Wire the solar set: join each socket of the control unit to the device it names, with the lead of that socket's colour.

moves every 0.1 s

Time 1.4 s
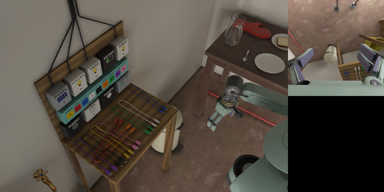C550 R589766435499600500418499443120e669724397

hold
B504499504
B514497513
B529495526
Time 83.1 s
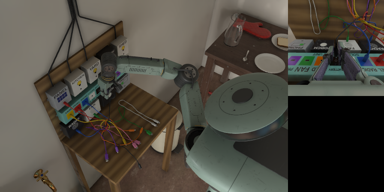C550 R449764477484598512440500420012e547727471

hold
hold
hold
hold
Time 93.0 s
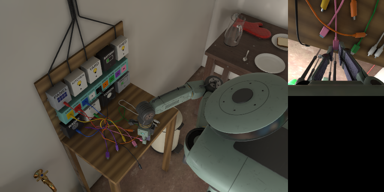C550 R500806434500600500531500595015e582749472

R501511500500499500509
hold
R500501500
R500501501
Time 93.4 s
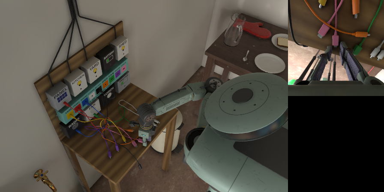C550 R500809434499600500531500595024e582751472

R496500502499500497500e492495503
R492500504498500494500e481492505
R488500504497500492500
R487500504497500492500
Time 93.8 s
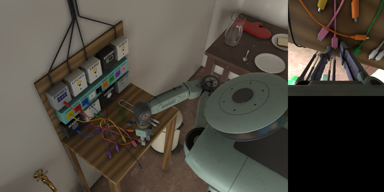C550 R498809435506600498531500595024e576749474

R488500504497500492500
R489500504498500493500
hold
R497501501
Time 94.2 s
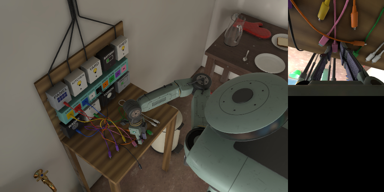C550 R494808436516599495531500595024e567747476

R499501500499500500500
hold
hold
hold
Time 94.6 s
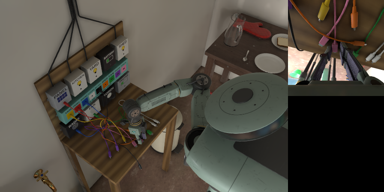C550 R494808436516599495531500595024e567748476

hold
hold
R499493500500501500500
R497486500500502500500
R492490501
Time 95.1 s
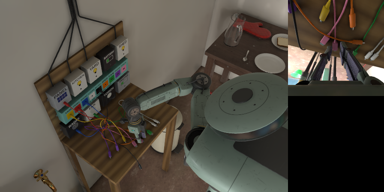C550 R493805436516599495532500595024e566746475

R487501502e490498502
R490511503e490502501
R495514501e495504501
R499511500
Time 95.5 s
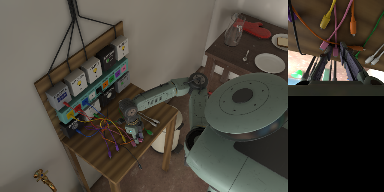C550 R490808437516599494532500595024e563747476

hold
hold
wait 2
R500504500499500501476
hold
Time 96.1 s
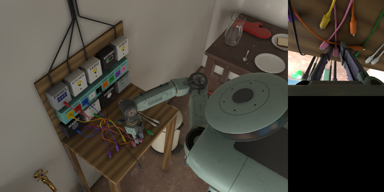C550 R490808437516599495533500595024e563747476

hold
hold
hold
hold
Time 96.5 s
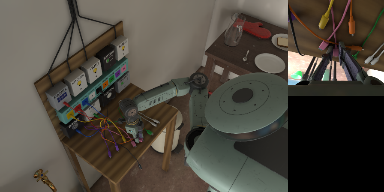C550 R490808438516599495533499594015e563747476

hold
hold
hold
hold
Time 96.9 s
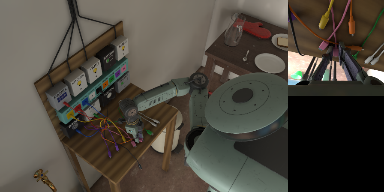C550 R490808438516599495533499594015e563747476

R501493497
R503482495
R509471492
R513464490500502499500e509480496
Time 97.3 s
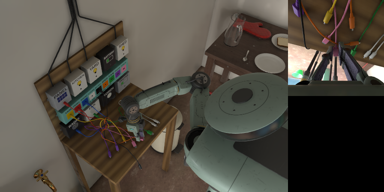C550 R492800435515599494533501595015e565745475

R510456497500510499500e512474494
R502454507500521499500e512473493
R498463516499534500500e515476491
R496476521499544500500e519478490
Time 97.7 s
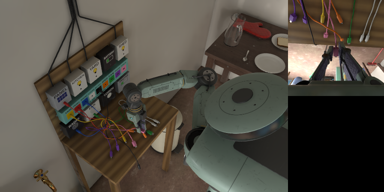C550 R493784438513599489563500578015e570734472

R496485524500549500500e521480489
R496487524500549499500e519482489
R496487524500548500500e518483489
R495487524500549500500e516495494
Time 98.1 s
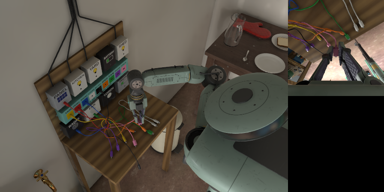C550 R492779447505598483596500527015e578727468

R496487524500549500500
R496488524500549500500e513500495
R496487524500549500500e512499495
R495487523500548501500e509506499
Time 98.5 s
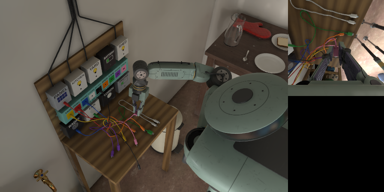C550 R490773458491598484587500451015e583726466

R496487525500548500500e508499497
R496487525500549500500e505499498
R496486525500549500500e503498498
R496487524501549501500e501499499
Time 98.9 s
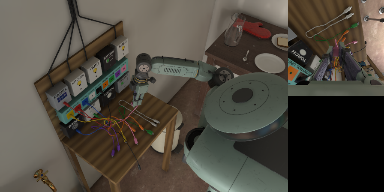C550 R488767468483598493537500407015e586726465

R496487525501549500500e499494498
R496486525500550500500e495493499
R496487525500549500500e491496502
R495492525500546500500e489495502
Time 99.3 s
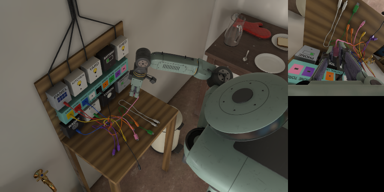C550 R486762477483598504478500403015e584725465

R488507526501539501500e484499505
R482524526501527500500e480514512
R478536523500515500500e478525516
R478541520e480525514
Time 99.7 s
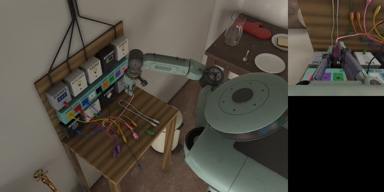C550 R479772488486598511439500421015e576729469

R478542517e482522511
R479540515e483519509
R478540515e482518508
R478539512
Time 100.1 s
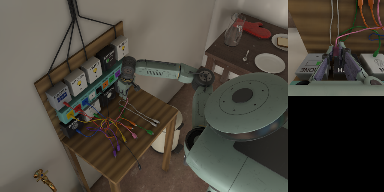C550 R470789495486598511439500421015e568737473

R476532498
R474523484
R475515482
R479509491
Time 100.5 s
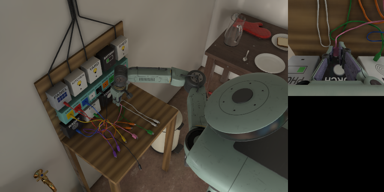C550 R460797490486598511439500421015e559742475

R487504497
hold
hold
hold
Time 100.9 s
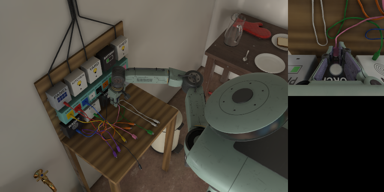C550 R458798490486598511439500420015e556743476

hold
hold
hold
hold
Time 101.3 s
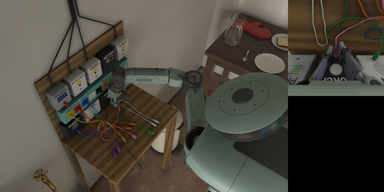C550 R458798490486598511439500420015e557743476

hold
hold
hold
hold
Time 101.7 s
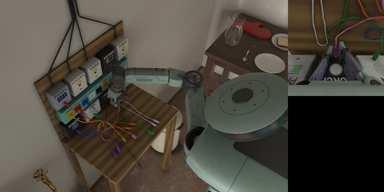C550 R458798490486598511439500420015e557743476

R498500501
R497499503e498495499
R495499503e497495499
R495499503e496500500
